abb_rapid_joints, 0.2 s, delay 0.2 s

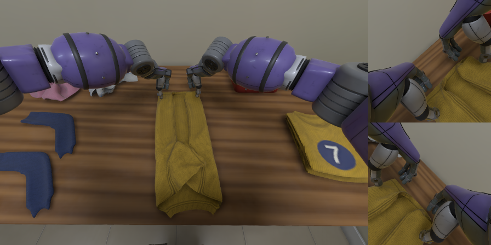R joints 112 25 -88 75 58 -54 40, 669 -43 48, 1 0 -100, 94 34 1, 46, tips 15 16 125, 21 77 126, 4 78 125, -12 78 122. L joints 120 30 -103 81 60 -49 53, 664 87 45, 1 0 -100, -98 22 -1, 46, tips 15 -16 124, 21 -77 125, 4 -77 125, -13 -78 122. Torso joints 343. Base. Head 0 52. Camera 185 0 436, 62 0 -78, 0 -100 0
T_ROB_R: MoveAbsJ [111.7,24.7,-88.3,75.3,58.5,-54.0,39.6], vmax, fine, tool0;
T_ROB_R: g_MoveTo 46.4;
T_ROB_R: Set_thumb [15.1,16.0,124.5];
T_ROB_R: Set_index [21.2,77.1,125.7];
T_ROB_R: Set_middle [3.9,77.6,125.3];
T_ROB_R: Set_ring [-12.4,78.4,121.9];
T_ROB_L: MoveAbsJ [120.0,29.9,-102.7,80.7,60.1,-49.2,53.1], vmax, fine, tool0;
T_ROB_L: g_MoveTo 46.2;
T_ROB_L: Set_thumb [14.9,-16.1,124.3];
T_ROB_L: Set_index [21.1,-77.4,125.2];
T_ROB_L: Set_middle [3.8,-77.2,125.4];
T_ROB_L: Set_ring [-12.8,-78.0,121.5];
Set_torso [342.9];
Set_base [0.0,0.0,0.0];
Set_head [0.0,51.7];

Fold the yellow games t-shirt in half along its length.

T_ROB_R: MoveAbsJ [111.2,24.2,-88.5,74.6,57.7,-54.3,40.4], vmax, fine, tool0;
T_ROB_R: g_MoveTo 46.1;
T_ROB_R: Set_thumb [15.0,15.6,124.5];
T_ROB_R: Set_index [21.2,76.9,125.7];
T_ROB_R: Set_middle [3.8,78.4,125.3];
T_ROB_R: Set_ring [-12.4,78.2,121.9];
T_ROB_L: MoveAbsJ [119.4,29.4,-102.7,80.1,59.3,-49.2,54.0], vmax, fine, tool0;
T_ROB_L: g_MoveTo 45.8;
T_ROB_L: Set_thumb [14.7,-15.6,124.3];
T_ROB_L: Set_index [21.1,-77.2,125.2];
T_ROB_L: Set_middle [3.7,-78.0,125.4];
T_ROB_L: Set_ring [-12.8,-78.6,121.5];
Set_base [-0.1,0.0,0.0];
Set_head [-0.1,51.7];
